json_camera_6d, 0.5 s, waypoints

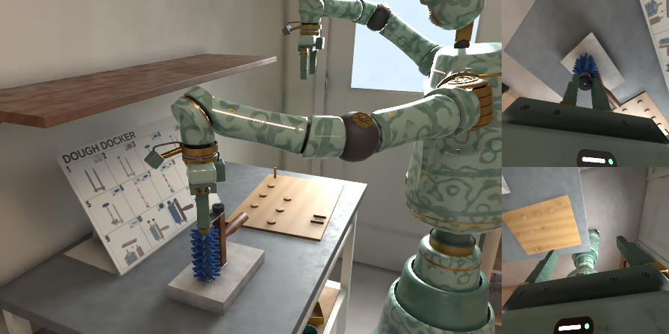R 190 -311 1337, 1 93 36, 36 -34 87, 110. L -93 98 789, 1 94 35, -20 -34 92, 23. Base. Camera 552, -1 -93 -36
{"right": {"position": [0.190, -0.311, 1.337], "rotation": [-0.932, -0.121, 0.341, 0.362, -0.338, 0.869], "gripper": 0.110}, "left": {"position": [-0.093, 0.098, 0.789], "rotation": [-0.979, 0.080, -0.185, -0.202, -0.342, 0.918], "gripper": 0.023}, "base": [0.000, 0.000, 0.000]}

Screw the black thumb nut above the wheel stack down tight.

{"right": {"position": [0.190, -0.311, 1.337], "rotation": [-0.932, -0.121, 0.341, 0.362, -0.337, 0.869], "gripper": 0.110}, "left": {"position": [-0.093, 0.098, 0.790], "rotation": [-0.983, 0.075, -0.169, -0.184, -0.344, 0.921], "gripper": 0.043}, "base": [0.000, 0.000, 0.000]}
